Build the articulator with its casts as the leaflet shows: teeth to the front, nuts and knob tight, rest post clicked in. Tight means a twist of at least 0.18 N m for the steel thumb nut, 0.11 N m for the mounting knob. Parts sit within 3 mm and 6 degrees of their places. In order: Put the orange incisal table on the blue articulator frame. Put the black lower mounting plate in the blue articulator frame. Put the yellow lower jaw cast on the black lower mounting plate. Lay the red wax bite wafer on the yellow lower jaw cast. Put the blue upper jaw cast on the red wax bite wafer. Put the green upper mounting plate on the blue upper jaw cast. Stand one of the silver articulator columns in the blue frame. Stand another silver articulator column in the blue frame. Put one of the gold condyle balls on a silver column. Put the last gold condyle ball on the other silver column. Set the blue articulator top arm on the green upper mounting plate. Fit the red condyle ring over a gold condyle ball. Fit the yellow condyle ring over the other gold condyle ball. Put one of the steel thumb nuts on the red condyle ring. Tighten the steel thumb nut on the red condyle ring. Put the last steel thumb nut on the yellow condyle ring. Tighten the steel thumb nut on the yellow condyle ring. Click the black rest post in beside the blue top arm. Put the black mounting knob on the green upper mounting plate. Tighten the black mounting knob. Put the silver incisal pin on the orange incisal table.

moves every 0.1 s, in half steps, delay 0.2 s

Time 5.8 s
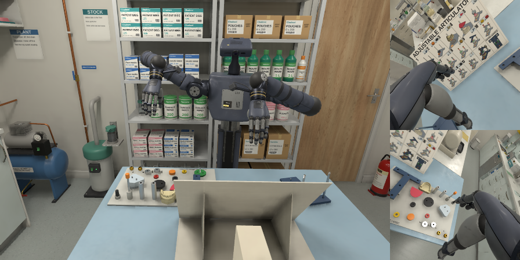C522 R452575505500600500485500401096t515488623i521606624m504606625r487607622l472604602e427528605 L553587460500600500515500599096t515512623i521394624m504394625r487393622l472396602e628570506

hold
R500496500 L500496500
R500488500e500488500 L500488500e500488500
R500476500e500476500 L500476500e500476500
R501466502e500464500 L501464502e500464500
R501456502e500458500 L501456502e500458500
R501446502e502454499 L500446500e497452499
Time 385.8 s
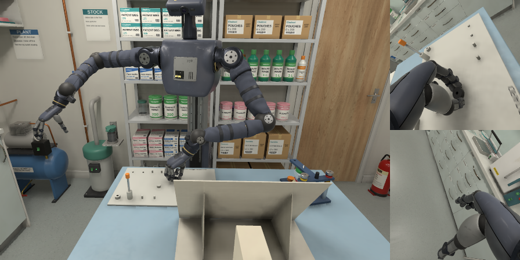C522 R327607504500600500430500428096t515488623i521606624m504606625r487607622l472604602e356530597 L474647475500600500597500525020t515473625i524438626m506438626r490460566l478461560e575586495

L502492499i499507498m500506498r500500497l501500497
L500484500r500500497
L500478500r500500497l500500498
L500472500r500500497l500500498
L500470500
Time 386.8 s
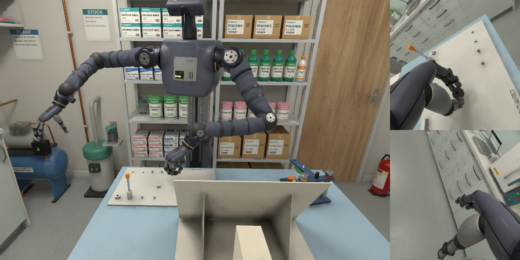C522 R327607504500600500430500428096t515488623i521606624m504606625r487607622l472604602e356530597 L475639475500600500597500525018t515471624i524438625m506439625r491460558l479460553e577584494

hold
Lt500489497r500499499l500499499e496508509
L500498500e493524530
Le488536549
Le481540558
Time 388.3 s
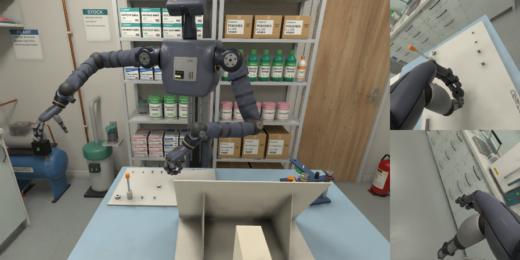C522 R327607504500600500430500428096t515488623i521606624m504606625r487607622l472604602e356530597 L475638475500600500597500525018t515471624i524438625m506438625r490458556l478458551e568598515

L535462484500482500500
L553458475500474500500
L568460470500468500500
L576462468500464500500
L580466470500462500500
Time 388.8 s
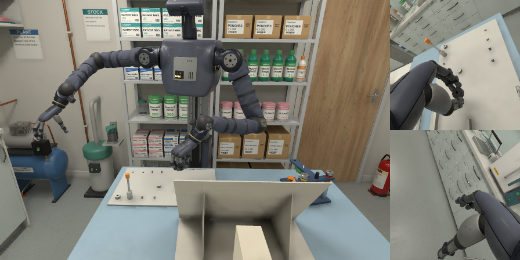C522 R327607504500600500430500428096t515488623i521606624m504606625r487607622l472604602e356530597 L483630471500600500592500539018t515471624i524438625m506438625r490458556l478458551e573596516

L578470471500462500500e536488532
L577474472502462499500
L578476474502462499500
L579478476499462498500
L578480478499462498500
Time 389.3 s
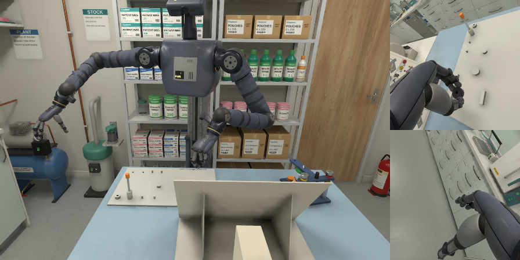C522 R327607504500600500430500428096t515488623i521606624m504606625r487607622l472604602e356530597 L504621463499600501573500568018t515471624i524438625m506438625r490458556l478458551e584592523

L577480481500460500500
L578480483500460500500
L577482484500462500500
L578484485502462499500
L579484487502462499500
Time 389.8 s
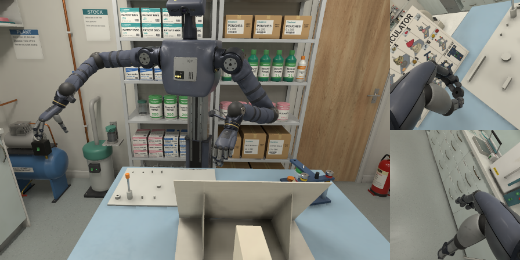C522 R327607504500600500430500428096t515488623i521606624m504606625r487607622l472604602e356530597 L525616457499600500544501590018t515471624i524438625m506438625r490458556l478458551e591589532

L577484488499462498500
L576486491499462498500
L576486494500462500500
L577488495500462500500
L578488497500462500500
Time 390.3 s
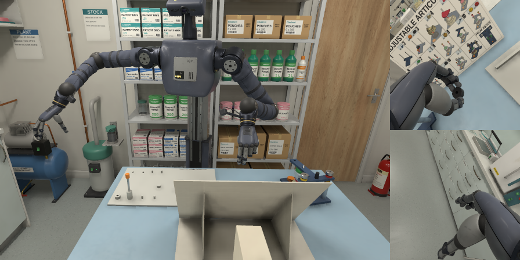C522 R327607504500600500430500428096t515488623i521606624m504606625r487607622l472604602e356530597 L543612454499600500514501599018t515471624i524438625m506438625r490458556l478458551e594587540

L577490500502462499500
L577490500502462499500
L577492503499462498500
L578492504499462498500
L577494507500462500500
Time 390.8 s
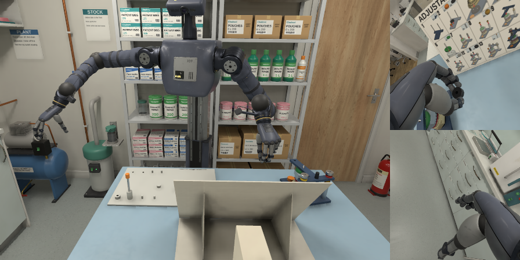C522 R327607504500600500430500428096t515488623i521606624m504606625r487607622l472604602e356530597 L566608453498600499475500597018t515471624i524438625m506438625r490458556l478458551e593587546

L575494508500460500500
L576496510500460500500
L576498510499462498500
L577500514502462499500
L575502515502462499500
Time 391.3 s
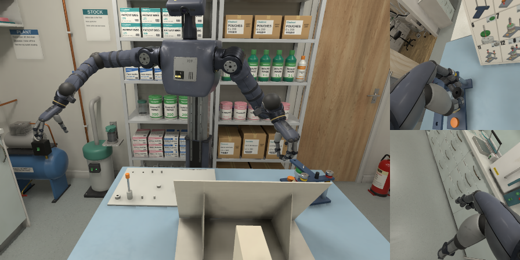C522 R327607504500600500430500428096t515488623i521606624m504606625r487607622l472604602e356530597 L584607455498600498446500584018t515471624i524438625m506438625r490458556l478458551e590589549

L573508516500464500500
L570514518499466498500e494502506
L560520517499470498500e494502506
L548526513500476500500e491504505
L527528507500486500500e490504503
